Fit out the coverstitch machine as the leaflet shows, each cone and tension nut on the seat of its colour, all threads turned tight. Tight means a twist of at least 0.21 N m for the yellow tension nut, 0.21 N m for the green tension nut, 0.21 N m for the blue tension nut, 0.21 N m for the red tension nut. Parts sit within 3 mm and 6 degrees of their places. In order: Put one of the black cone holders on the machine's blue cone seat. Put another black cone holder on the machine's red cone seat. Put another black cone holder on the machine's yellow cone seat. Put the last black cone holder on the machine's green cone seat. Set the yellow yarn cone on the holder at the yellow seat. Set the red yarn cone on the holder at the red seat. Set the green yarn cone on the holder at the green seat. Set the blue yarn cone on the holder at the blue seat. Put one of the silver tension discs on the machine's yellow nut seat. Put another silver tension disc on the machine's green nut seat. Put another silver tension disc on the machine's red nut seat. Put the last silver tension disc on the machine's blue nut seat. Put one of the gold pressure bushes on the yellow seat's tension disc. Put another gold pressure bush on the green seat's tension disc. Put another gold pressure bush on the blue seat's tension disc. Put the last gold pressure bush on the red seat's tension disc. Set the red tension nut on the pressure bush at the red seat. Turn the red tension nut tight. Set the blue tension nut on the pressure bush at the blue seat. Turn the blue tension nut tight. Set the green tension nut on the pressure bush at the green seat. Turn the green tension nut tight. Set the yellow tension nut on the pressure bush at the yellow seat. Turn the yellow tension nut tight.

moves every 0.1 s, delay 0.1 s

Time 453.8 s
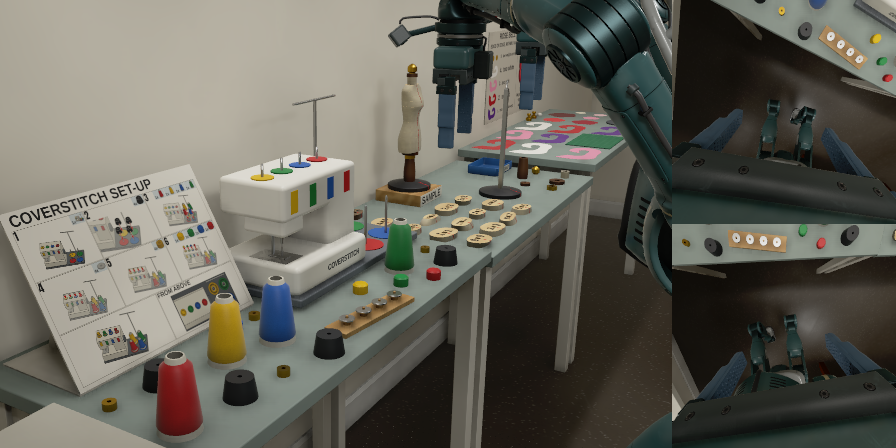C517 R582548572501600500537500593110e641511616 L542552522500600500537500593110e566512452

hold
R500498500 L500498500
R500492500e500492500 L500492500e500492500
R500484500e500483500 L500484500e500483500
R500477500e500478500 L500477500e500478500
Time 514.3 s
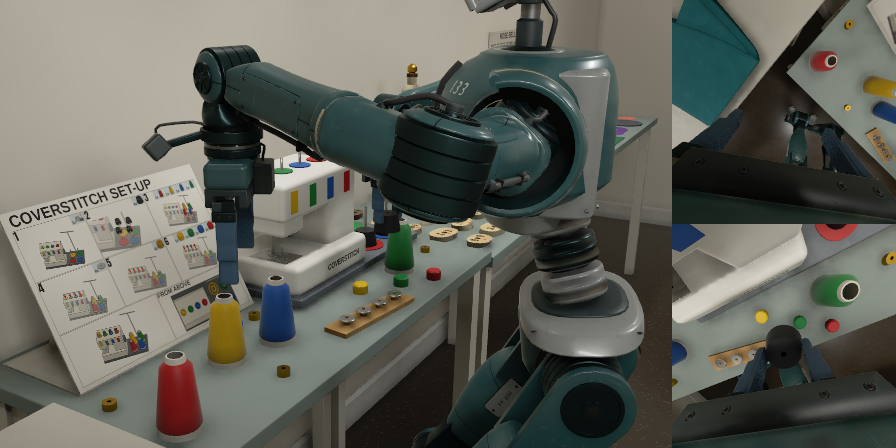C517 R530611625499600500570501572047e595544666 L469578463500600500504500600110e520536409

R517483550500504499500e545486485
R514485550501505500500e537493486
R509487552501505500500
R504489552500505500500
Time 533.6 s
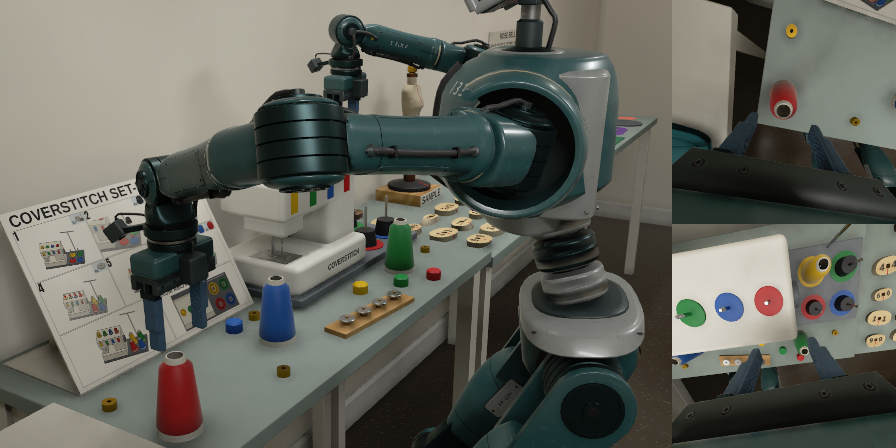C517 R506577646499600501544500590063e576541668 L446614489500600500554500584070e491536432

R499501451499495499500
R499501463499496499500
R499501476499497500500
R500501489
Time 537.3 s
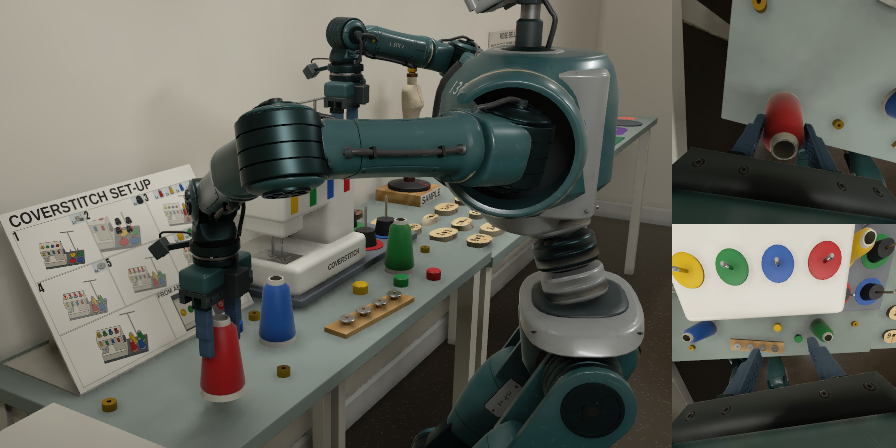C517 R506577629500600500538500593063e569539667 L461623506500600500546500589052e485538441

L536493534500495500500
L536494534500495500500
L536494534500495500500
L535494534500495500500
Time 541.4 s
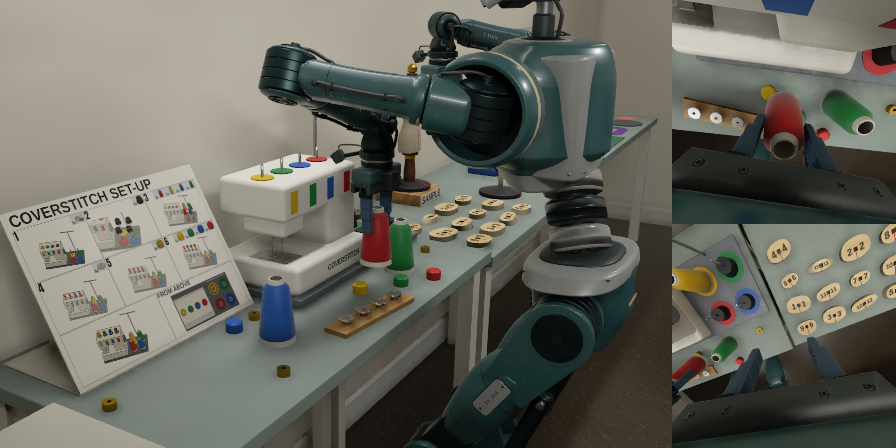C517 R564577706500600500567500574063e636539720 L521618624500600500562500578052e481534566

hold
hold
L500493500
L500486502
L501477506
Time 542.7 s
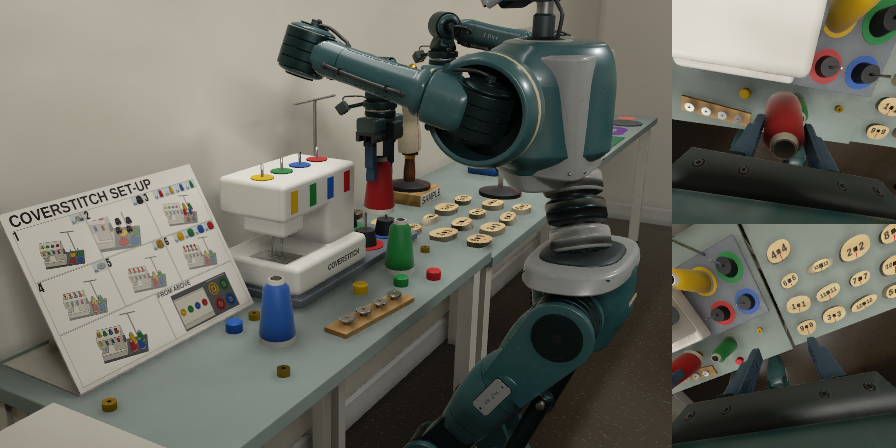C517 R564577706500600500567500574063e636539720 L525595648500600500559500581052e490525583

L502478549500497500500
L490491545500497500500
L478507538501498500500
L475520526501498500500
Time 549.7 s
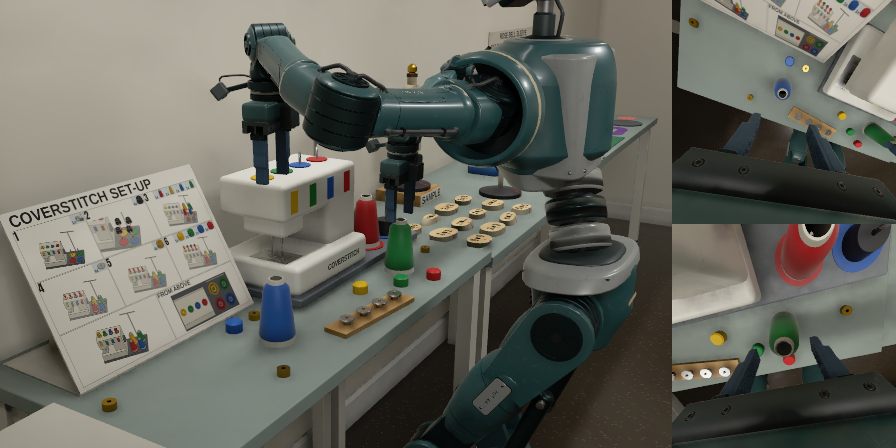C517 R537622648500600500553500585070e576553711 L473576562500600500538500592064e501538494

R501527500
R500520500
R500513500500500500496
R500506500
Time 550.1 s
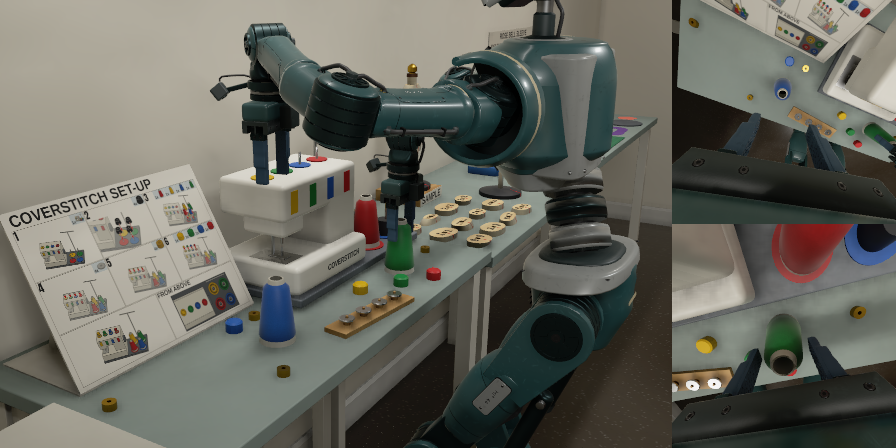C517 R537631648500600500553500585061e575558710 L473576562500600500538500592064e501538494

R500502500
hold
R500500500500500500495
hold
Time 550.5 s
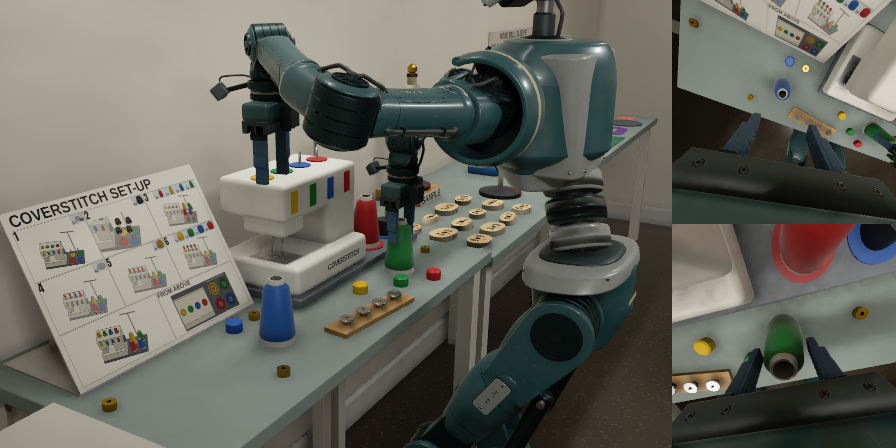C517 R537632648500600500553500585057e575558710 L473576562500600500538500592064e501538494

R500500500500500500495
hold
R500500500500500500495
hold
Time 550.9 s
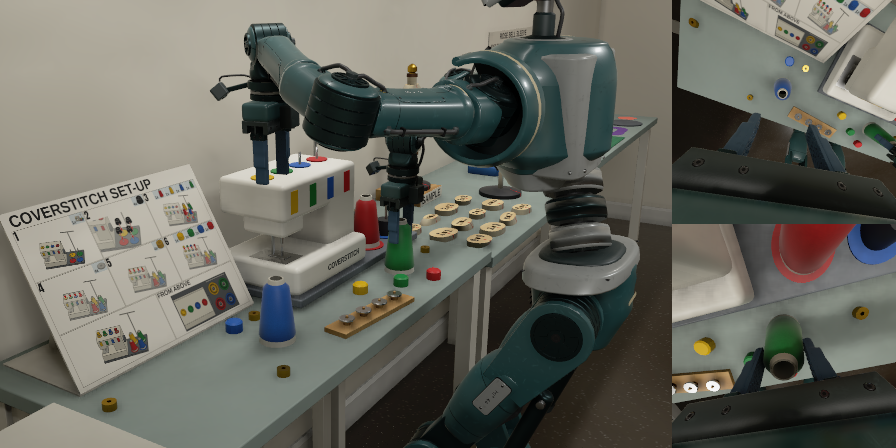C517 R537632648500600500553500585052e575558710 L473576562500600500538500592064e501538494

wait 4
R500493500
R500485500
R499475502
R497467506
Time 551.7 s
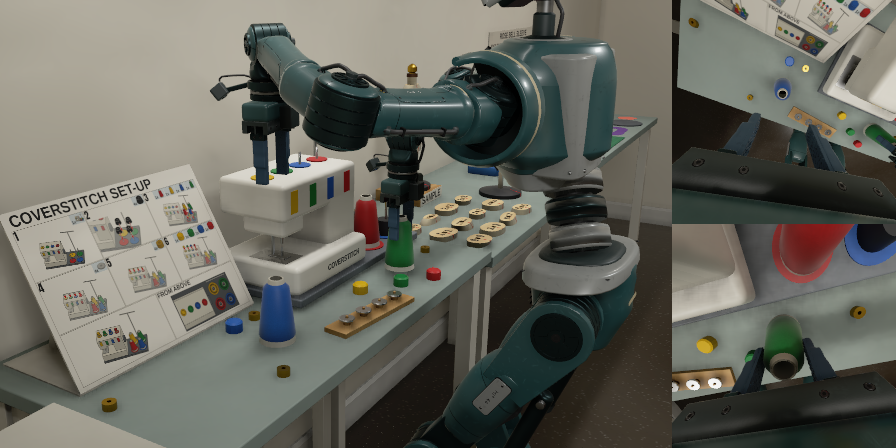C517 R537628648500600500553500585051e576555711 L473576562500600500538500592064e501538494

R494460512
R492457517
R491454522
R489452525
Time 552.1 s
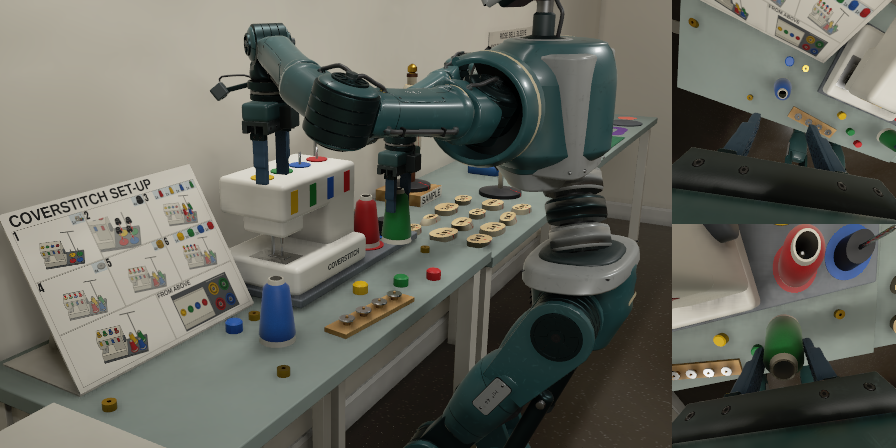C517 R534611653500600500553500585051e580546714 L473576562500600500538500592064e501538494

R488453526
R487456528
R484464536
R481476543e512489504
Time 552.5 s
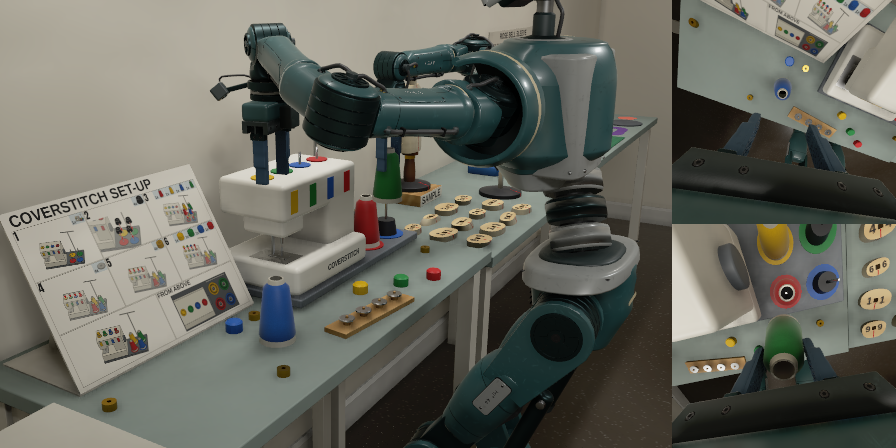C517 R529592665500600500553500585051e586538716 L473576562500600500538500592064e501538494

R479490549e511495504
R478501550
R477508551
R477509550
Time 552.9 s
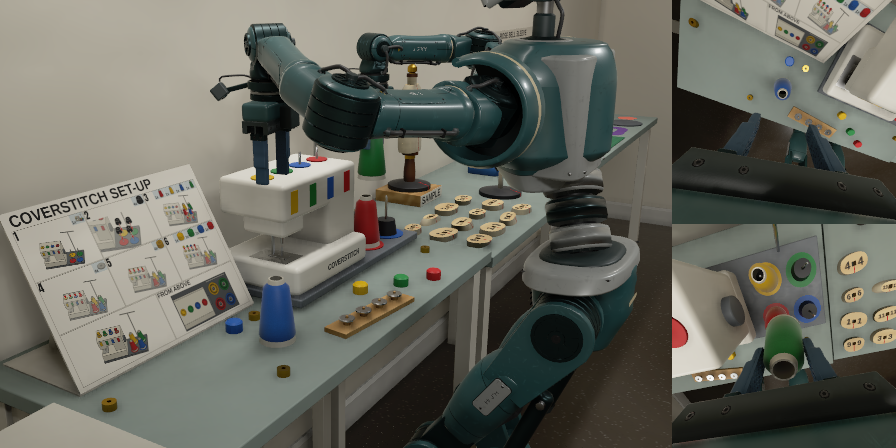C517 R521588683500600500553500585051e589537717 L473576562500600500538500592064e501538494

R477509549
R478510547
R483514537
R488518527
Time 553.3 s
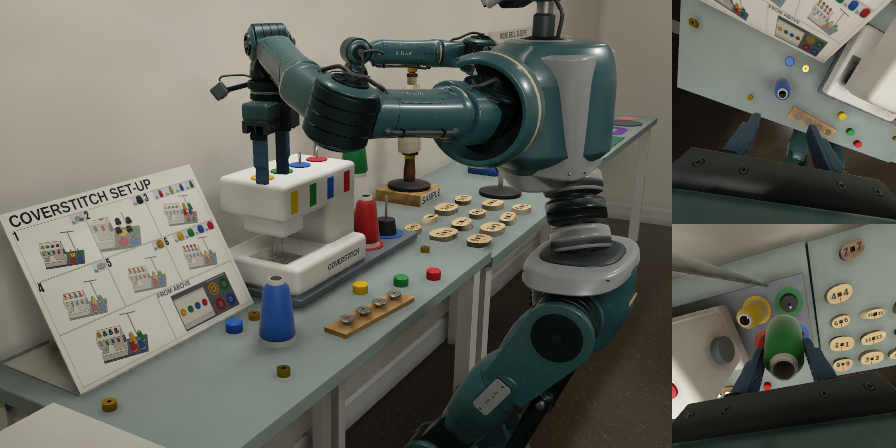C517 R511592706500600500553500584051e585541716 L473576562500600500538500592064e501538494

R494519513
R497516504
R499510500
hold
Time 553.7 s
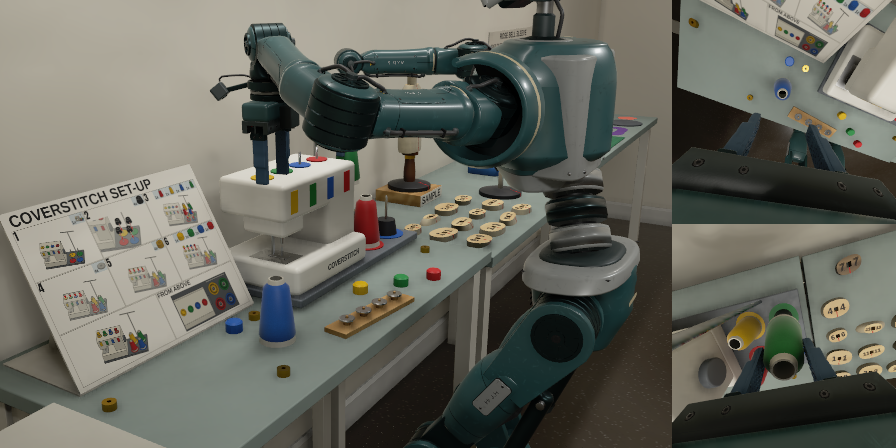C517 R509600711500600500553500585051e584544716 L473576562500600500538500592064e501538494

hold
hold
hold
R501505498
R502513498
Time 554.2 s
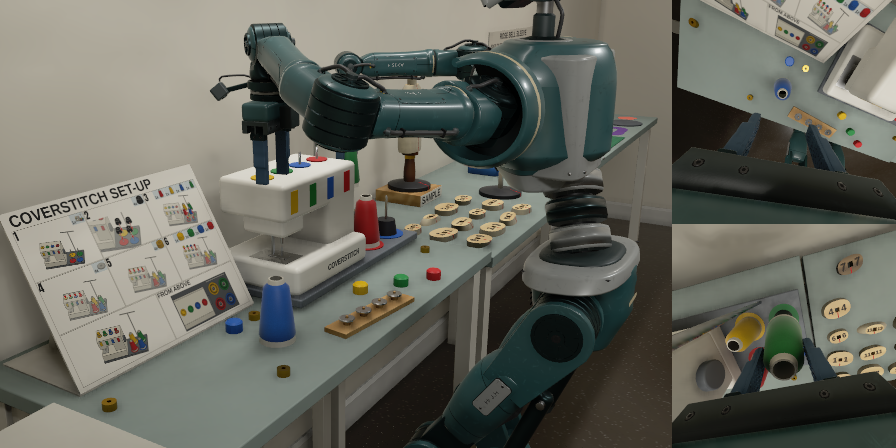C517 R509600711500600500553500585051e584544716 L473576562500600500538500592064e501538494

R502524499
R501531500
R500535500
R499535500
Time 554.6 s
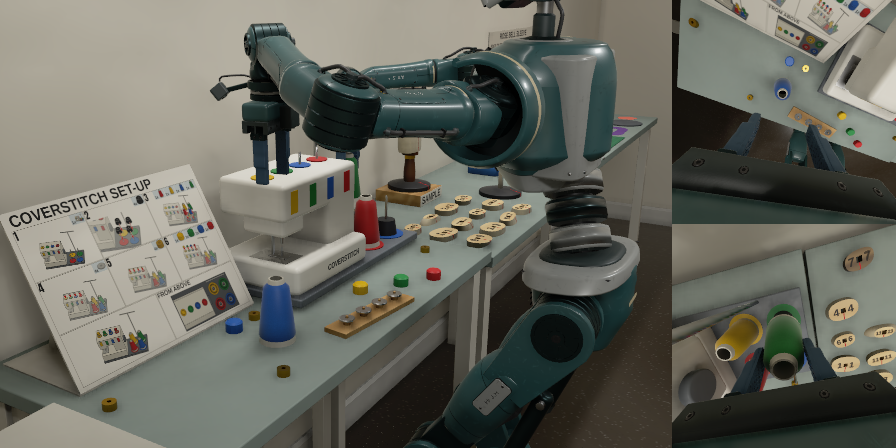C517 R509613710500600500553500585051e584549716 L473576562500600500538500592064e501538494

R500532500
R500527499
R500520500500500500500
R500513500500500500512
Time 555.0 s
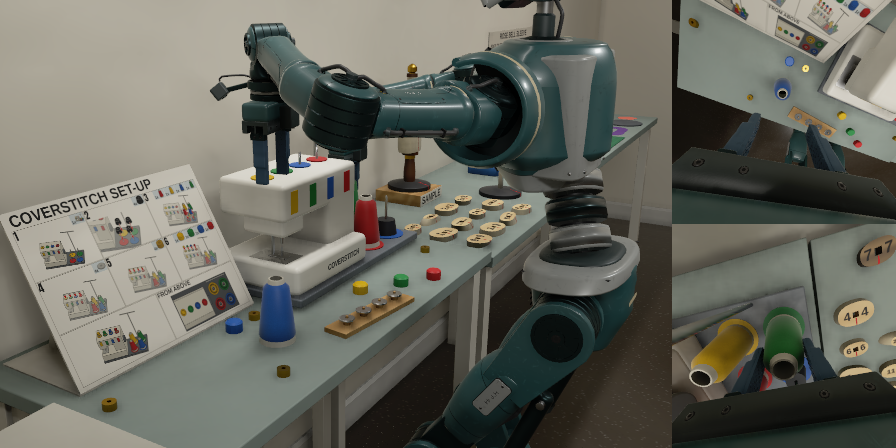C517 R509624710500600500553500585051e584554715 L473576562500600500538500592064e501538494

R500506500
hold
hold
hold
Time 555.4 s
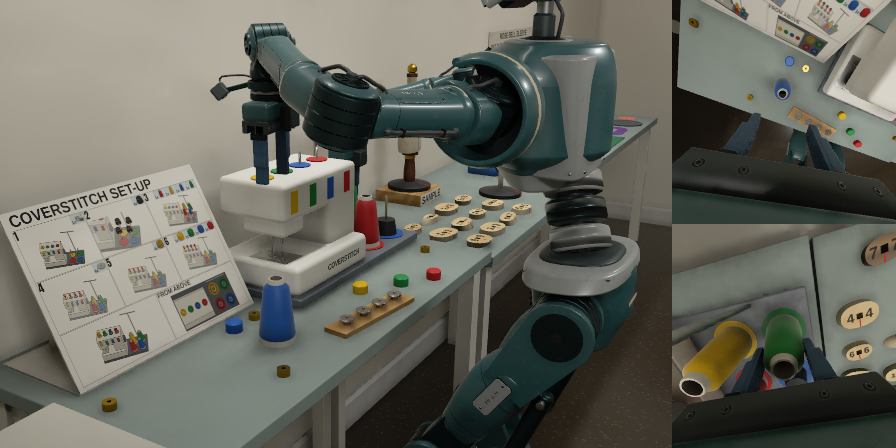C517 R509626710500600500553500585051e583556715 L473576562500600500538500592064e501538494

hold
hold
hold
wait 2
R500493500
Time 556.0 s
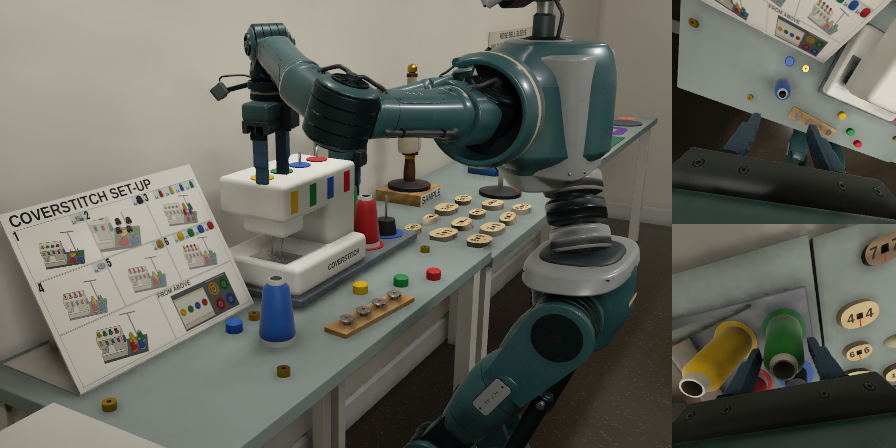C517 R509626710500600500553500585063e583556715 L473576562500600500538500592064e501538494

R500485500
R501470499e502483503
R503461495500500500507
R513467481
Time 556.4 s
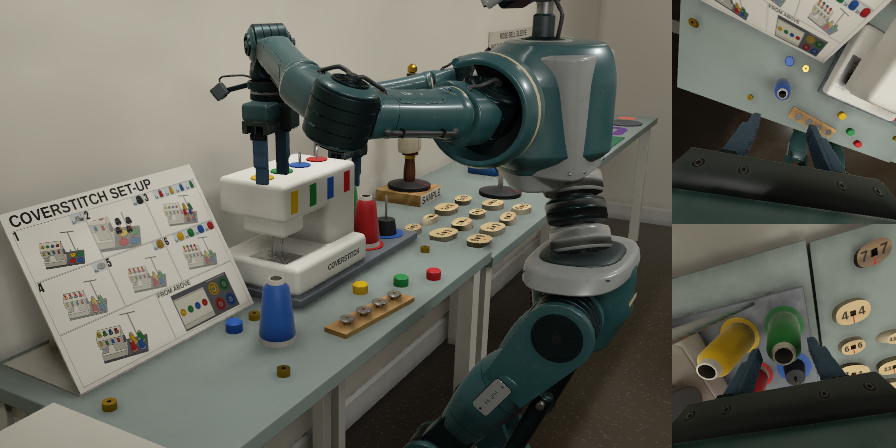C517 R510615709500600500553500585065e584550716 L473576562500600500538500592064e501538494

R524483465
R530493456
R531495453
R532496453
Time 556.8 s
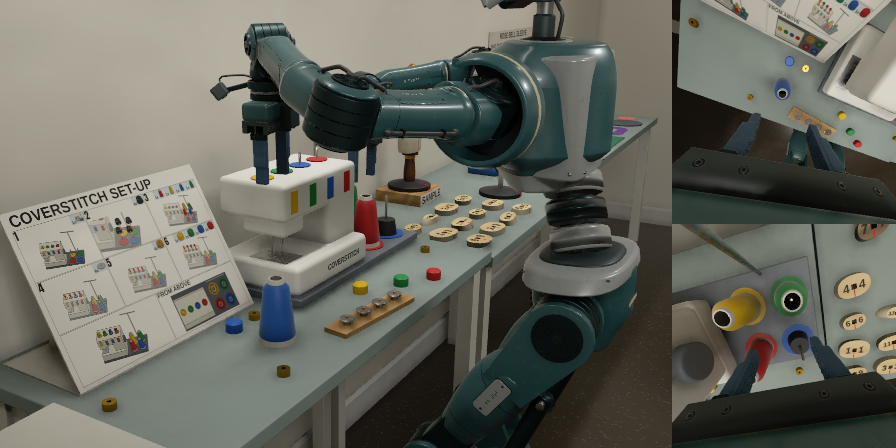C517 R521610693500600501553500585070e592547719 L473576562500600500538500592064e501538494

R531497452
R528497450e498497500
R522496449e488496495
R514496446e478497492
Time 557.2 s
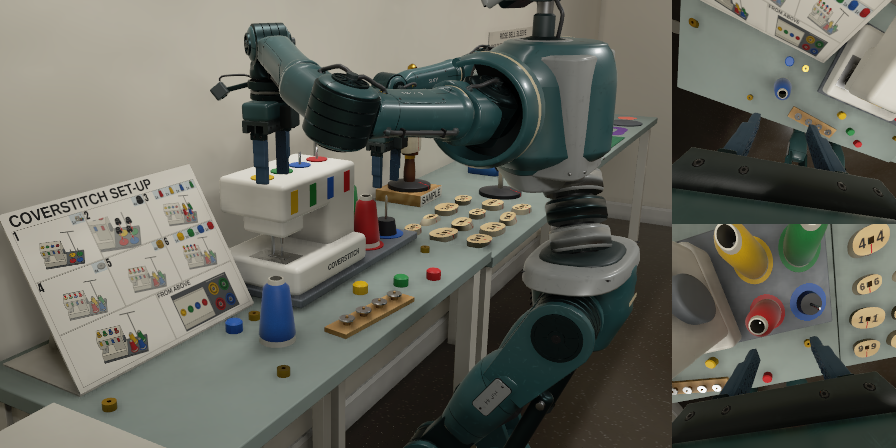C517 R533608672500600501554500584070e591546719 L473576562500600500538500592064e501538494

R506496445e467499486
R495495444e457499479
R485495447e454498473
R476496450
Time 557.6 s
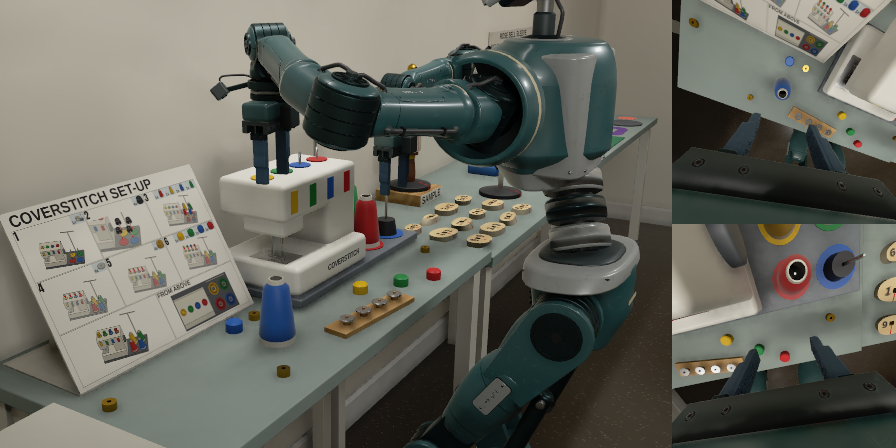C517 R531606649500600501554499584070e574545710 L473576562500600500538500592064e501538494

R470496453
R465495455
R463496457
R462496458
